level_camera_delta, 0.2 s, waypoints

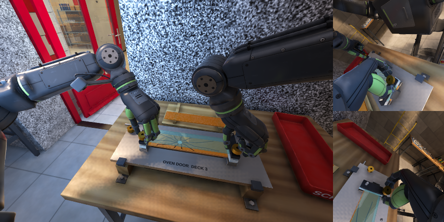R 193 298 235, 0 100 1, 94 1 -35, 29, tips 15 25 124, 24 68 125, 7 69 126, -10 40 66, -22 39 59. L -70 298 284, -1 100 0, -78 0 62, 29, tips 15 -25 124, 24 -69 125, 6 -69 125, -10 -40 66, -21 -39 59. Base. Camera 430, 0 60 80, 100 0 0

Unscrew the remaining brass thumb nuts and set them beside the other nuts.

R500501499500496501490t500507500i500496500m500494499r500500499l500500500 L500500499500496500497t500501500i500504500m500505500r500500499l500500500 B500500500
